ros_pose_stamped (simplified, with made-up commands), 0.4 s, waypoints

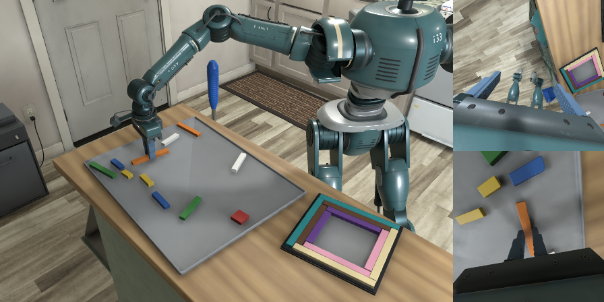R 73 -744 885, 0 0 -100, -91 -43 0, 16. L 497 79 1182, 0 0 -100, 0 -100 0, 110. Base. Camera 1068 -653 1602, -80 12 -59, 14 99 0
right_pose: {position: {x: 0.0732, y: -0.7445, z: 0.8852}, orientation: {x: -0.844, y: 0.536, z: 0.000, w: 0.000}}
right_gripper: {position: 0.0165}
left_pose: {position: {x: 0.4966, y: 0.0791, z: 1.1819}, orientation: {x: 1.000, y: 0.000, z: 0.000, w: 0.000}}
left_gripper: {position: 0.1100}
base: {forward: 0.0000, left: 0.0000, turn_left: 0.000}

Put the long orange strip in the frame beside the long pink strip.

right_pose: {position: {x: 0.0739, y: -0.7440, z: 0.8966}, orientation: {x: -0.844, y: 0.536, z: 0.000, w: 0.000}}
right_gripper: {position: 0.0101}
